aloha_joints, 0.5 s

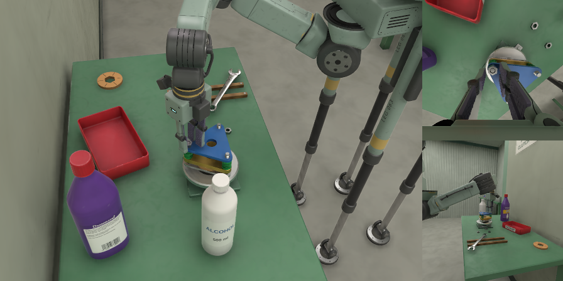R joints 35 114 -80 98 -65 96 128, 686 157 141, 0 0 -100, -88 -48 0, 27. Torso joints 511. Base. Camera 847 765 816, -22 -64 -73, -95 31 2
[0.606, 1.982, -1.401, 1.714, -1.139, 1.667, 2.241, 0.23, 0.511, 0.000, 0.000, 0.000]

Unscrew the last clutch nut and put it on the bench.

[0.607, 1.999, -1.415, 1.712, -1.125, 1.652, 2.353, 0.23, 0.511, 0.000, 0.000, 0.000]
